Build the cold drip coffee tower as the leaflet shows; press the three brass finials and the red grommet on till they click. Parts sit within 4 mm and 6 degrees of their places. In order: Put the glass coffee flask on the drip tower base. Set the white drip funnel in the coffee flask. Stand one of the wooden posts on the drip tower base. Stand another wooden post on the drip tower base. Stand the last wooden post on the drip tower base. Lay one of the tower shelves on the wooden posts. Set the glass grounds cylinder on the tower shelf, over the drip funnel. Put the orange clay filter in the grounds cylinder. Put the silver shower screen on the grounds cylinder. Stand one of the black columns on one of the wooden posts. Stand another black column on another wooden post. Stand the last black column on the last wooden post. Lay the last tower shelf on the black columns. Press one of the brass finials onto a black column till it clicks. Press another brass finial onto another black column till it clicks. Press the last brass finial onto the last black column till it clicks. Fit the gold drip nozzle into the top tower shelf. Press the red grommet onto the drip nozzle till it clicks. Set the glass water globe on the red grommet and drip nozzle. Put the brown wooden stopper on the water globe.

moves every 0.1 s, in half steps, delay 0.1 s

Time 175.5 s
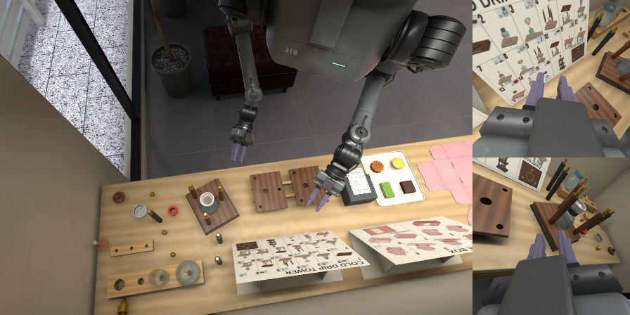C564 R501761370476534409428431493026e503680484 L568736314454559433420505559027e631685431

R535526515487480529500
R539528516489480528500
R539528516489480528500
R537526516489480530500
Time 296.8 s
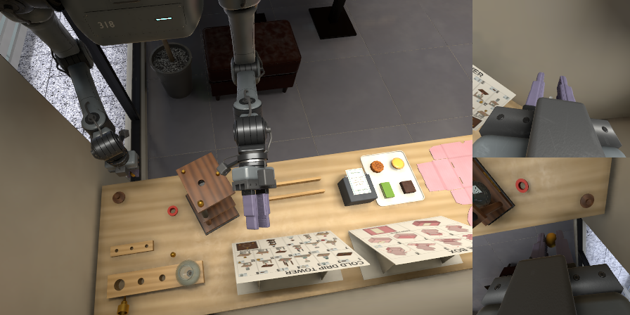C564 R407727343500600500401500485019e365667423 L512648280508528404427437475026e508672415

R500460500e501460498 L500462500e500460500
R500466500e501460498 L500468500e499460504
R500478500e499464497 L500478500e498462506
R500490500 L500490500
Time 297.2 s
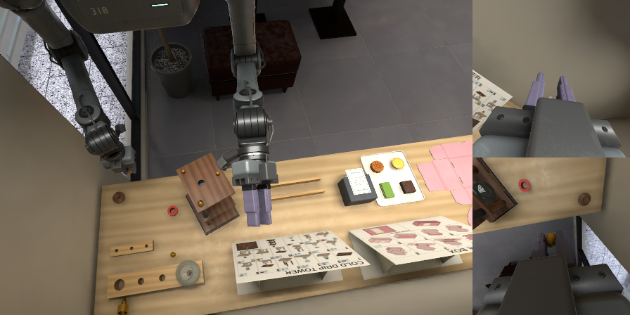C564 R407719343500600500401500485019e365658423 L512640280508528404427437475026e508663415

hold
hold
hold
hold
hold
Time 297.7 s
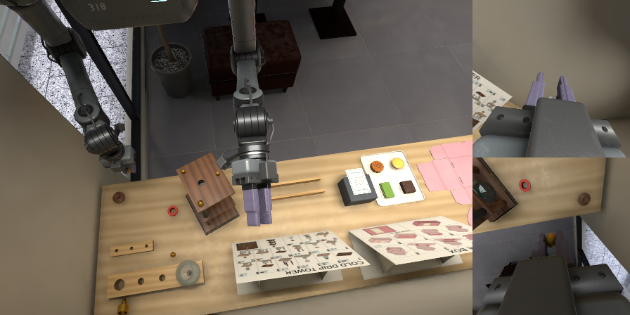C564 R407718343500600499401500485019e365655423 L512640280508528404427437475026e508661415

B503499506
B510498519
B518496534
B526496547
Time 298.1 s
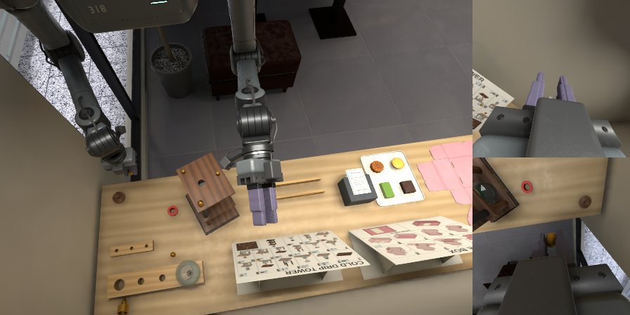C564 R409718339500600499402500481019e364655419 L517640280512528405428437473026e507661415

B532496558
B536496566
B538495571
B538493572
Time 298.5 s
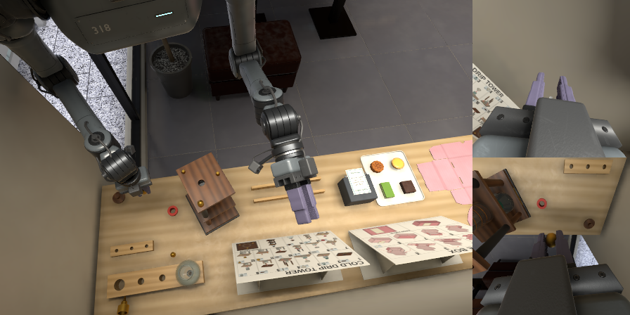C564 R425718320500600499407500463019e365655393 L542640282529528408434437460026e507661414

R500500500 B537492570
B535493566
B530494557
B524494546
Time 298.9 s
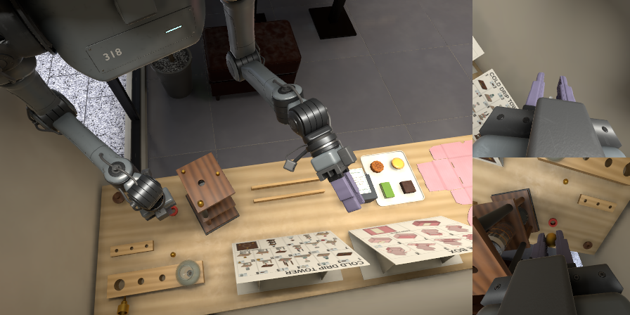C564 R445718303500600499417500445019e372655361 L567640290547528416444436447026e506661412

B518495534
B510497520
hold
hold
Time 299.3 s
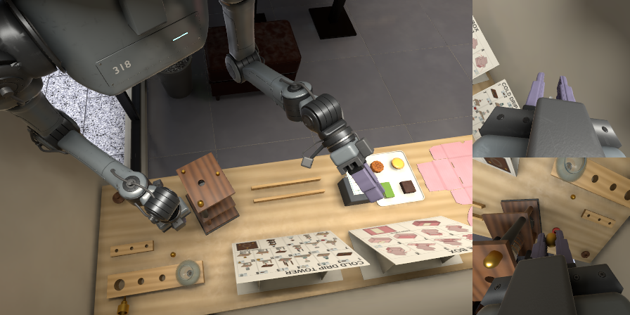C564 R454718297500600500422500437019e378656346 L577640295555528421449437442026e505661411

hold
hold
hold
R501466504
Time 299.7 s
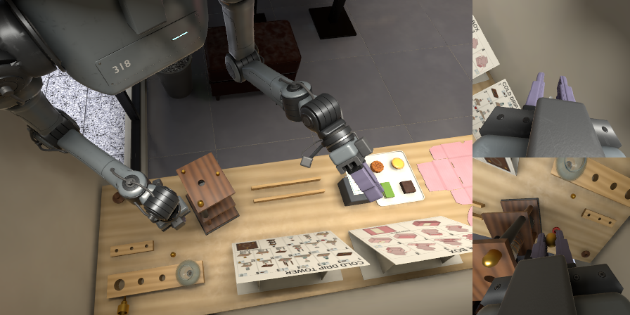C564 R454718298500600500422500438019e377655346 L577640295554528421449437442026e505661411

R503432509
R515420526498496499500
R533426544497490497500
R551444560497486497500
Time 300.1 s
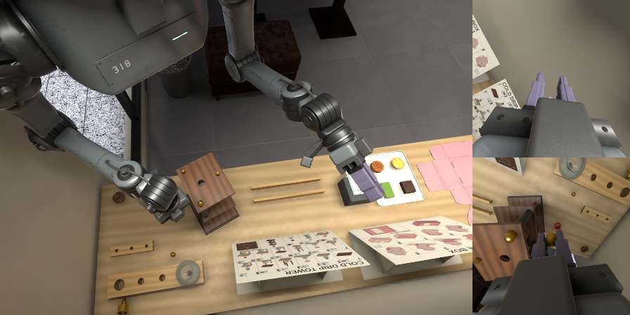C564 R456704302501600498423500436019e376655346 L577640295554528421449437442026e505661411

R561464573497484497500
R564474578497484497500
R565478581501484498500
R566482583504484501500
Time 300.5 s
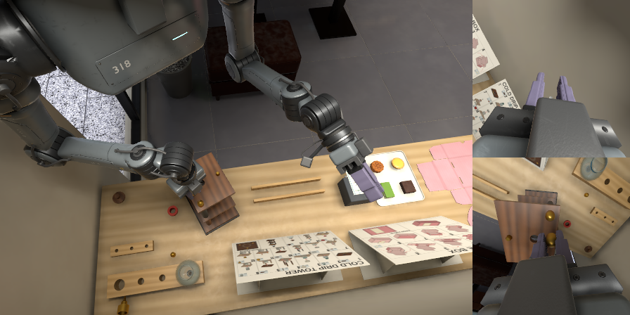C564 R469696317504600495431499427019e378657335 L577640295555528421449437442026e505661411

R565488581505484504500
R554516569505486506500
R542546555505488504500
R525556533
